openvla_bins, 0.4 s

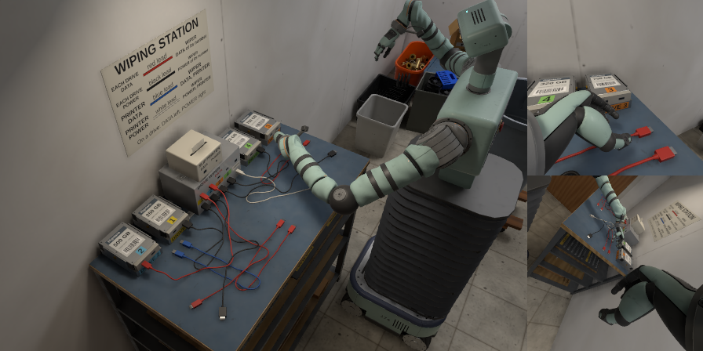R 477 -481 1727, -9 58 81, -84 38 -37, 19, tips 12 17 104, 12 61 105, 6 36 62. L 94 -141 1648, 42 3 90, 82 40 -40, 19, tips 13 -17 104, 13 -61 105, 5 -37 62. Base. Camera 1132, 0 -70 -71

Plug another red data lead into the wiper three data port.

128 128 128 128 128 128 59 128 128 128 128 128 128 128 128 128 132 125 133 128 129 129 58 128 127 128 128 128 128 128 128 128 128 128 128
